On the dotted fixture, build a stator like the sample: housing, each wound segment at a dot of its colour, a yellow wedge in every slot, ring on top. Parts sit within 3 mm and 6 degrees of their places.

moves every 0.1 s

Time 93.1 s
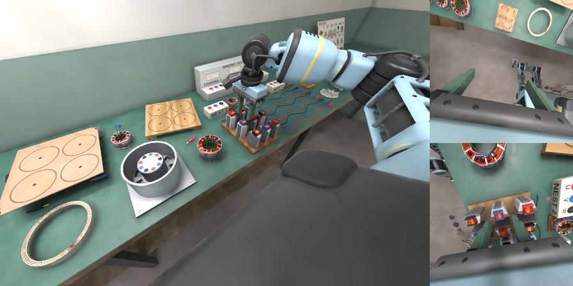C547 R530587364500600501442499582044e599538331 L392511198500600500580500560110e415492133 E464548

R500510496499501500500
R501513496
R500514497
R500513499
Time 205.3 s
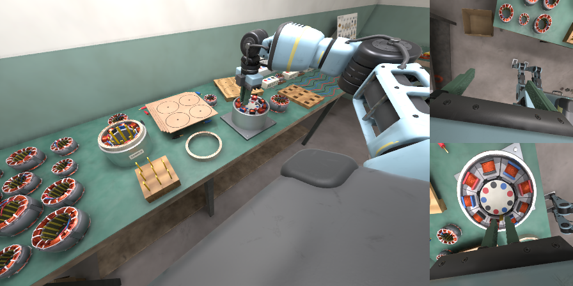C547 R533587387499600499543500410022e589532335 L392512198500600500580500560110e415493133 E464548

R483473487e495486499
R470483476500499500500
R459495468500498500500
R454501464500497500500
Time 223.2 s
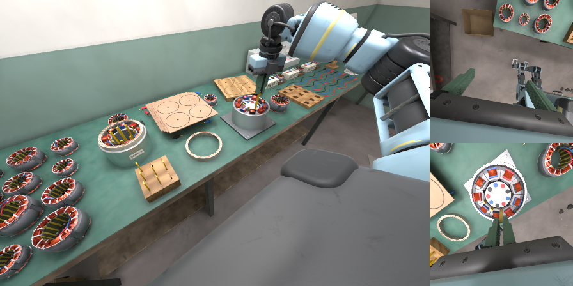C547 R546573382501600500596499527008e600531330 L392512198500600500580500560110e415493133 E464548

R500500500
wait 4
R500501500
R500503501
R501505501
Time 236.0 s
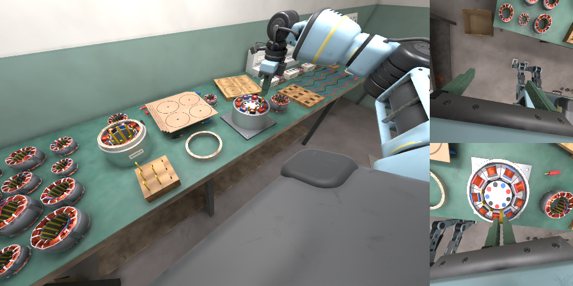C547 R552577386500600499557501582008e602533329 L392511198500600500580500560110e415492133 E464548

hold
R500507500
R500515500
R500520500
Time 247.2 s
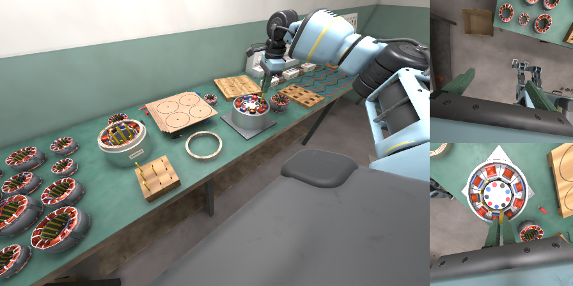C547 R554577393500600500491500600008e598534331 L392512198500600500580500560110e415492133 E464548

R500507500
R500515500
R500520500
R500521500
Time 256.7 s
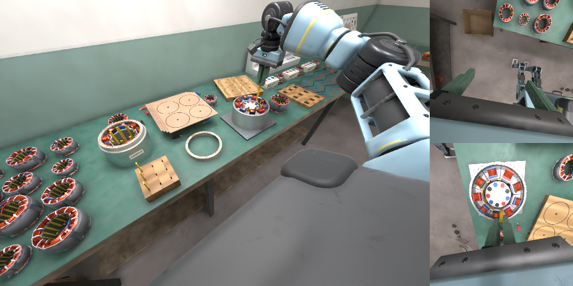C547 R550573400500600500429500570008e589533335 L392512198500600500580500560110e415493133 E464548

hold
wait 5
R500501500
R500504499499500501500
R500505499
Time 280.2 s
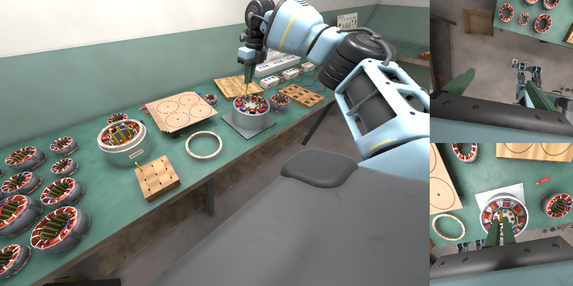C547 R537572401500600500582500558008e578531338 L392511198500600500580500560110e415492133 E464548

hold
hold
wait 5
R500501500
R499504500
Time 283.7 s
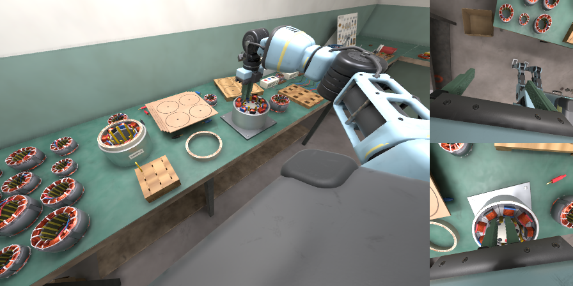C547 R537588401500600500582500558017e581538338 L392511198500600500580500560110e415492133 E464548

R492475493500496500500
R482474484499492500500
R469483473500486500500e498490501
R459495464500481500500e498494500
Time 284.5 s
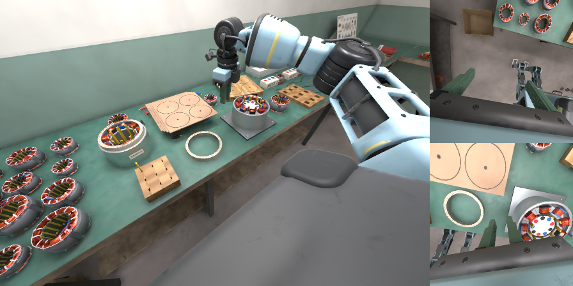C547 R509580376500600500548500588023e576534339 L392512198500600499580501560110e415492133 E464548

R454503459500479500500
R454503459500479500500e471498503
R454503459500479501500e468496502
R454503459499479501500e467496500
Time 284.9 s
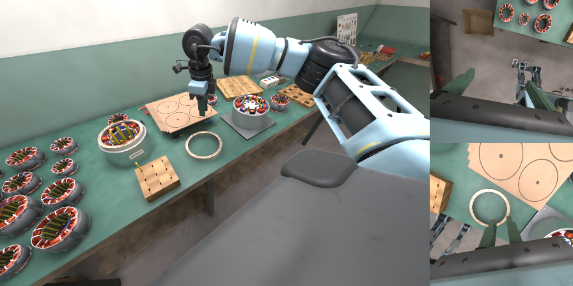C547 R489581358500600500518500598023e563534340 L392512198500600499580501560110e415492133 E464548

R455503459499479500500e461499499
R454503459500479500500
R454503459500479500500
R454501460500479501500
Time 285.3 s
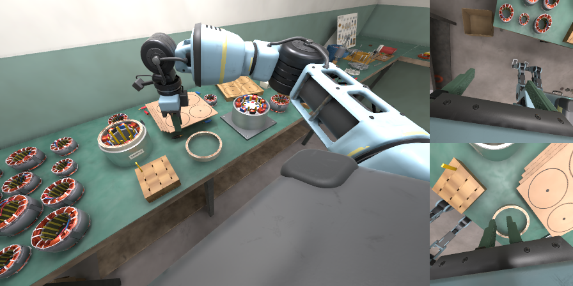C547 R469582340500600500485500599023e545534338 L392512198500600499580501560110e415492133 E464548

R455503460500479501500
R455503460500480500500
R459503463500481500500
R464504468500483500500
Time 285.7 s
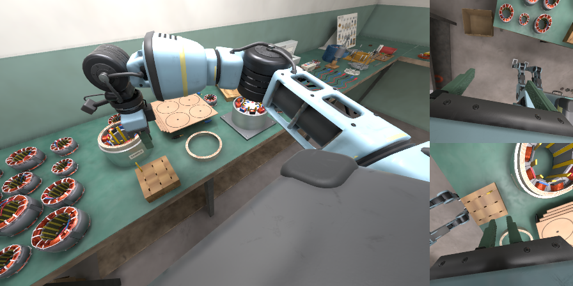C547 R450583322501600500456500590023e526534332 L392512198500600499580501560110e415492133 E464548

R473506476500488501500
R481508483500491501500
R490512491
R496515496500498500500
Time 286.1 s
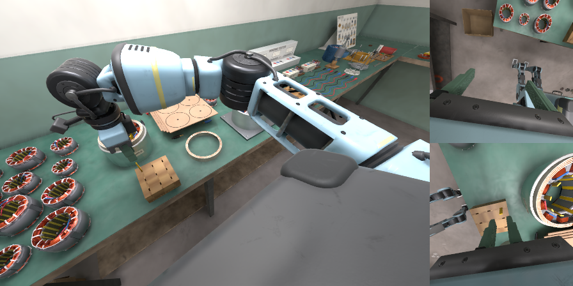C547 R441587314500600500444500583023e516536327 L392512198500600499580501560110e415492133 E464548

R499512499
R500506500e500498500
Re500496500
hold
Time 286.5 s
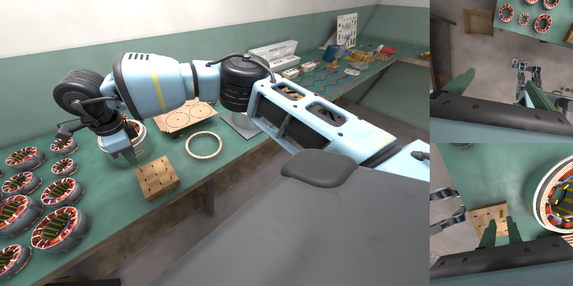C547 R440591314500600500443500582023e516537327 L392512198500600500580500560110e415492133 E464548

hold
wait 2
R500506500
R500510500
R500511500
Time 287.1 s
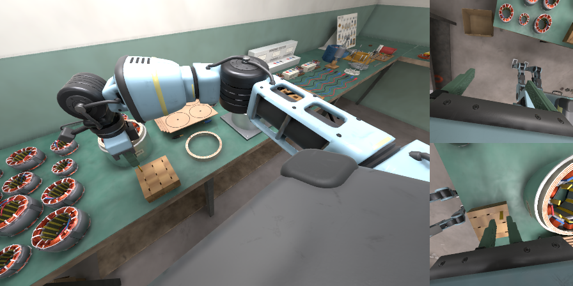C547 R440593314500600500443500582023e516538327 L392512198500600500580500560110e415493133 E464548

R500509500
R500508500
R500506500500500500484
hold
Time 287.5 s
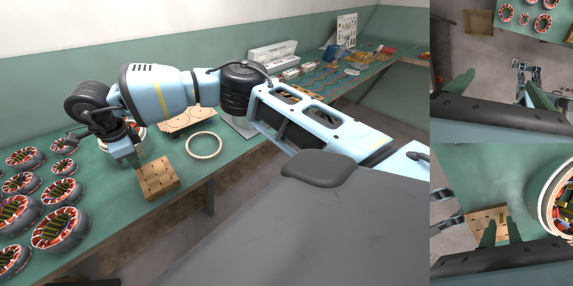C547 R440596314500600500443500582023e516540327 L392512198500600500580500560110e415493133 E464548

R500501500
hold
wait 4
R500499500
R500491500
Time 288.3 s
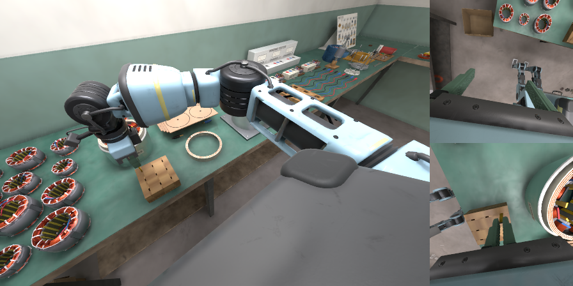C547 R440596314500600500443500582008e516540327 L392512198500600500580500560110e415492133 E464548

R500481500
R500472500
R500464500
R499453500
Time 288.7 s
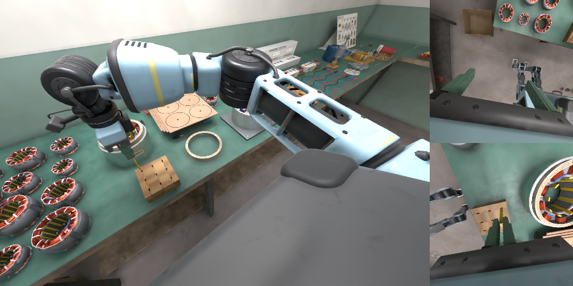C547 R440582314500600500443500582008e516534327 L392512198500600500580500560110e415492133 E464548

R502448502500504500500
R514458513500518500500
R528474525500534500500
R536488532500544500500
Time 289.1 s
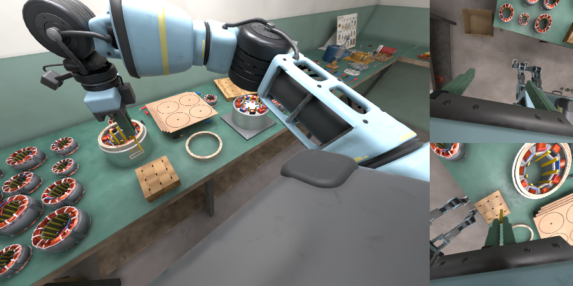C547 R449566321500600500475500597008e522525328 L392512198500600500580500560110e415493133 E464548

R538497534500547500500
R539500534499548500500
R539500533499549499500e541496512
R539500534500549499500
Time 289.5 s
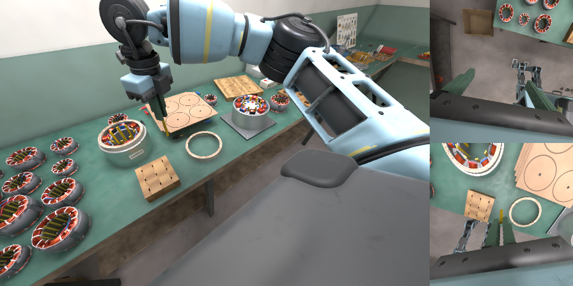C547 R466566336500600500547500588008e539524335 L392512198500600500580500560110e415493133 E464548

R539500534500548500500
R538500534500548500500
R538500534500549499500
R539500534500549499500
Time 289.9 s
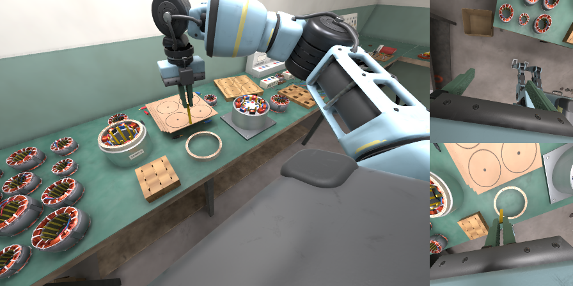C547 R483566351500600500594500533008e555524338 L392512198500600500580500560110e415493133 E464548

R539500534500548500500
R539500534500548500500
R539500534500548500500e528500498
R539500534500548500500e525497497
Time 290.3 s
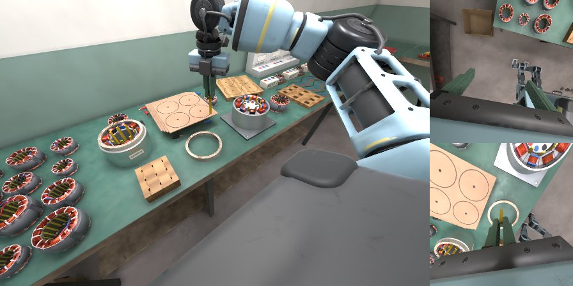C547 R500566366499600500592501462008e569525338 L392512198500600500580500560110e415493133 E464548

R539500533500549499500
R539500533500549499500
R539500534500548500500
R538500534500548500500
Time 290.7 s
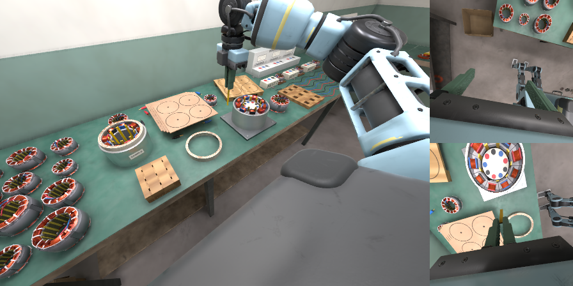C547 R517566381500600500542500409008e577526337 L392512198500600500580500560110e415493133 E464548

R537500533500547500500
R533501528500541500500
R528502523500534499500
R520505517500524499500
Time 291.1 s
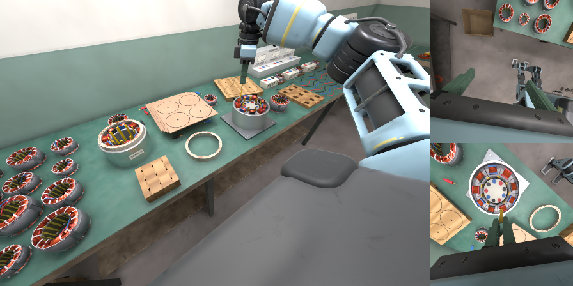C547 R531567393500600499485499401008e580527336 L392512198500600500580500560110e415493133 E464548

R512508511501515500500
R506512506501508500500
R501514502
R499511500
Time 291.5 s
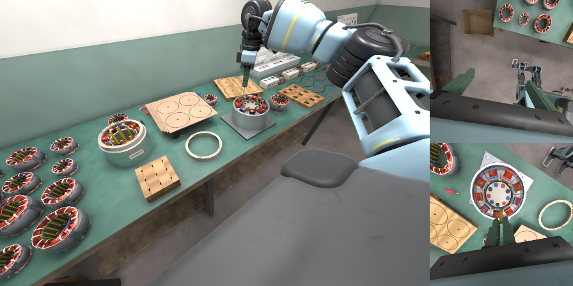C547 R533572395500600500474500403008e581529337 L392512198500600500580500560110e415493133 E464548

R500505500
hold
R500501500
hold
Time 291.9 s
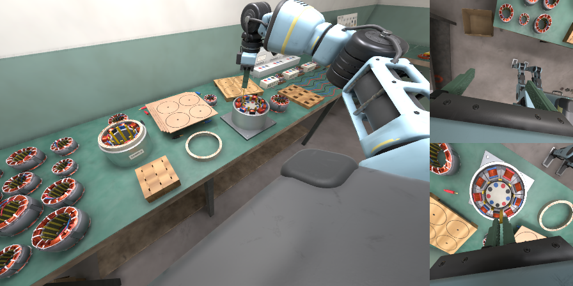C547 R533573395500600500475500403008e582529337 L392512198500600500580500560110e415493133 E464548

R500500500
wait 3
R500501500
R500504500
R500505500500500499500
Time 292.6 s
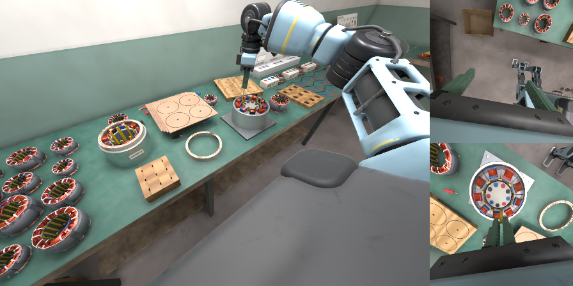C547 R533574395500600500475500403008e582530337 L392512198500600500580500560110e415493133 E464548

R500504500e500497499
R499503499
R499504500
R499506500
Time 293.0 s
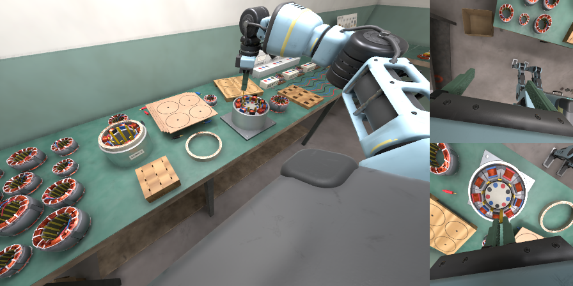C547 R533576395501600500475500403008e582530337 L392512198500600500580500560110e415493133 E464548

R499505500
R500505500
hold
hold
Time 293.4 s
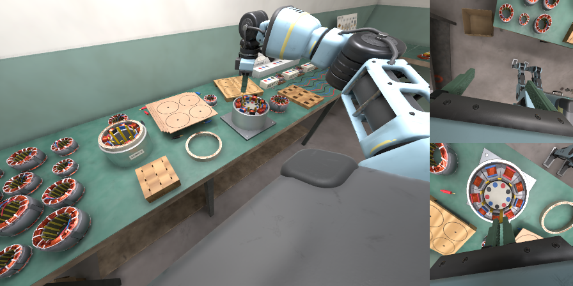C547 R532578395501600500475500403008e582530337 L392512198500600500580500560110e415493133 E464548

hold
R500507500
R500515500
R501520500
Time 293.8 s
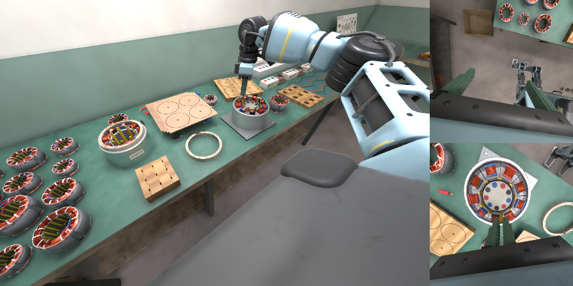C547 R532582395501600500475500403008e582532337 L392512198500600500580500560110e415493133 E464548

R501521500
R500518500
R499513500
R500509500
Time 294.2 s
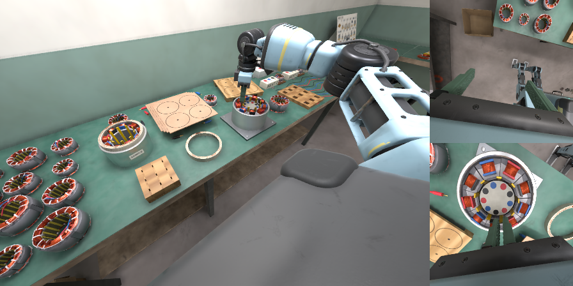C547 R532589395501600500475500403008e583535337 L392512198500600500580500560110e415493133 E464548

R500507500500500500509
hold
hold
R500500500
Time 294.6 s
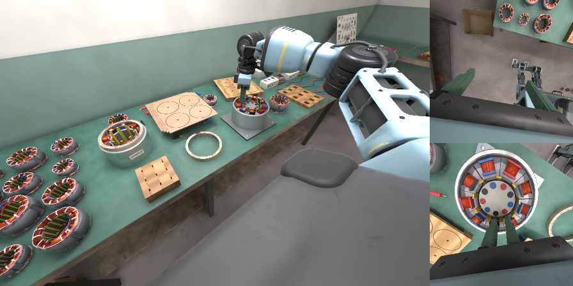C547 R533590395501600500475500403017e583535337 L392512198500600500580500560110e415493133 E464548

hold
hold
R500492500
R499483499500499500509
R494475495500494500500
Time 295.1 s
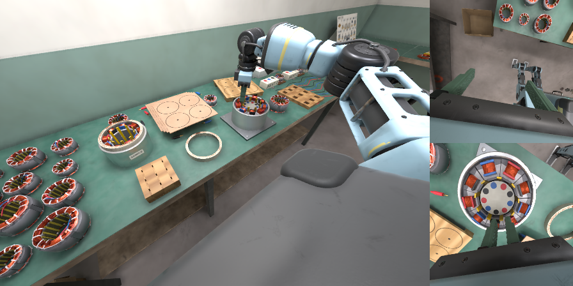C547 R532587395501600500475500403024e583534337 L392512198500600500580500560110e415493133 E464548

R486473489500487500500
R473482479500476500500
R462494470499466500500
R457501465499460500500e488497502
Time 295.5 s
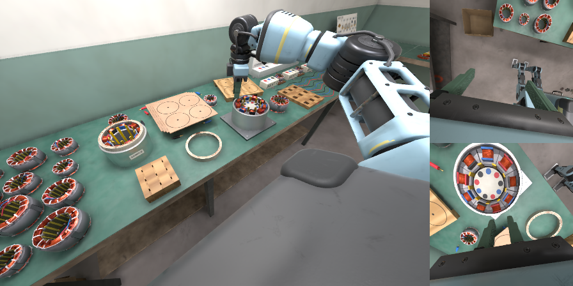C547 R522579386501600500510500400026e580531337 L392512198500600500580500560110e415493133 E464548

R455502463500458500500e484497503
R454502462500457501500e481496503
R454503462499457501500
R454502463499457500500
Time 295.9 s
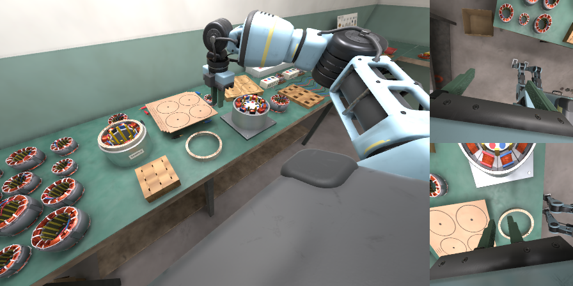C547 R502580370500600500568500427026e572529339 L392512198500600500580500559110e415492133 E464548

R454503463500458500500
R456503464500459501500
R459504466500462500500
R466506472500468500500
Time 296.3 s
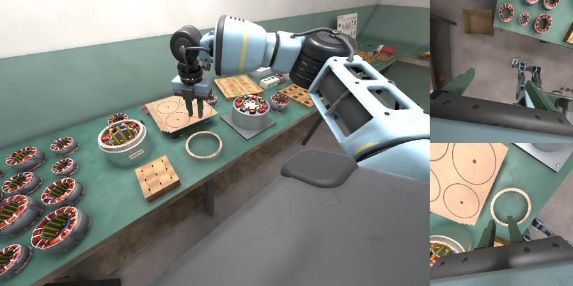C547 R483581354500600500598500481026e558530339 L392512198500600499580501560110e415492133 E464548

R473510478500475500500
R483515486500483501500
R489520491500490501500
R495523496499496500500e496507500
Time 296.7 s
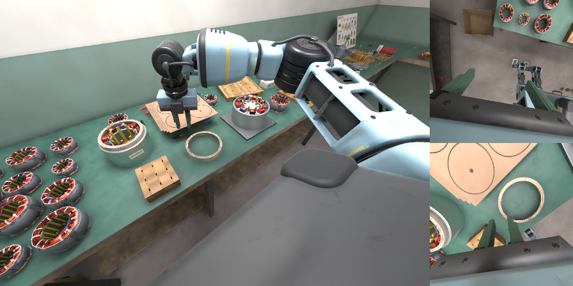C547 R474588347500600500600500509026e550533339 L392512198500600500580500560110e415492133 E464548

R498525499
R500526501500500500500
R501526500
R501521500
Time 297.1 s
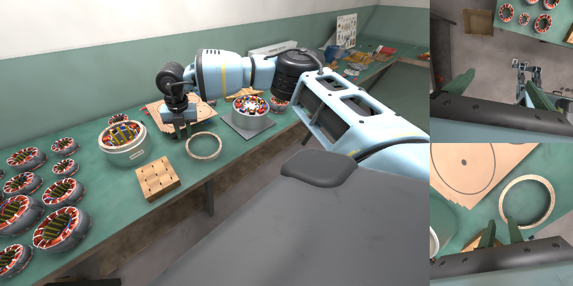C547 R473599347500600500599500510026e549538339 L392513198500600500580500560110e414493133 E464548

R500518500
R500512501
R500506501
R500502500
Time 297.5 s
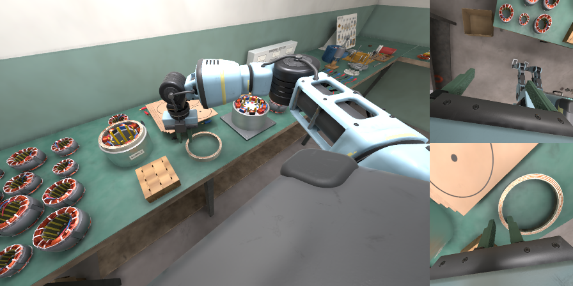C547 R473605347500600500599500510026e549541340 L392513198500600500580500560110e414493133 E464548

hold
hold
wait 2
R500506501
R500512501
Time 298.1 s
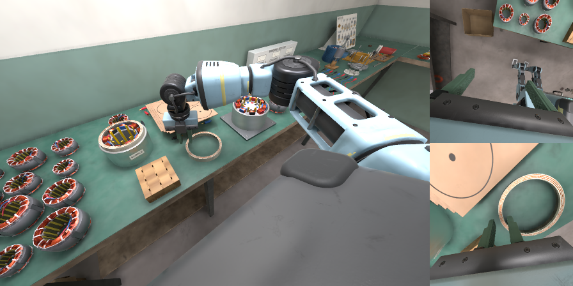C547 R473607347500600500599500510026e549542340 L392513198500600500580500560110e414493133 E464548

R500515501
R500513501
R500511500
R500509500500500500474
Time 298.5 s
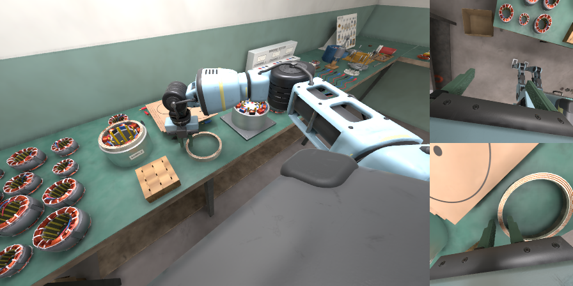C547 R473612347500600500599500510026e549545339 L392513198500600500580500560110e414493133 E464548

hold
hold
hold
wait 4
R500499500
